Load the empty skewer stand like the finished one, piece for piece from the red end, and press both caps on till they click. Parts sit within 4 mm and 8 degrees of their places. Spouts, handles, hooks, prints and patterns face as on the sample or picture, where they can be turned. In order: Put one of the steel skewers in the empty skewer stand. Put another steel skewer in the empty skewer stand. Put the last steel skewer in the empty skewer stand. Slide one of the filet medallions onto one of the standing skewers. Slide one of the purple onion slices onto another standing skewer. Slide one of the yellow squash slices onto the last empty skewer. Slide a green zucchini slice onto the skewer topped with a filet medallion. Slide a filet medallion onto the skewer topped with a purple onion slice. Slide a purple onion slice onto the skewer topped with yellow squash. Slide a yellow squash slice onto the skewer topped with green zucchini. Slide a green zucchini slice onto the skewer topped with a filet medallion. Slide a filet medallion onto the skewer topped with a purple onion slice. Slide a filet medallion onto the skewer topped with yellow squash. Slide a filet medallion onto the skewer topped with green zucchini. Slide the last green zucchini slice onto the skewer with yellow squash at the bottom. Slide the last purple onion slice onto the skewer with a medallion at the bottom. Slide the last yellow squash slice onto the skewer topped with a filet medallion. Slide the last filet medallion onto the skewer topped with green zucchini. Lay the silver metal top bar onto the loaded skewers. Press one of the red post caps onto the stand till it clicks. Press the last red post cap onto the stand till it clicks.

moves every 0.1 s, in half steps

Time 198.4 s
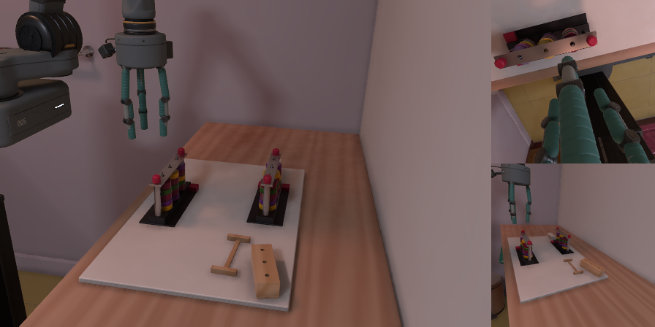C522 R447571474500600500534500406060e407456489

done
